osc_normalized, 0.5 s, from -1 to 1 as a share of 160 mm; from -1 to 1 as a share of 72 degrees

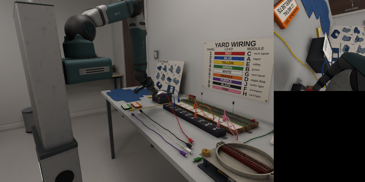R 568 123 96, 49 -34 -80, 61 79 4, 1, tips 16 34 125, 16 57 126, 6 44 68. Base. Camera -174 -684 417, 56 79 -24, 81 -59 -4

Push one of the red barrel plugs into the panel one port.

[0.437, -0.096, -0.125, -0.027, -0.007, -0.017, 1.00, 0.008, 0.020, -0.005, 0.008, -0.025, -0.007, 0.001, 0.001, -0.015, 0.000, 0.000, 0.000]
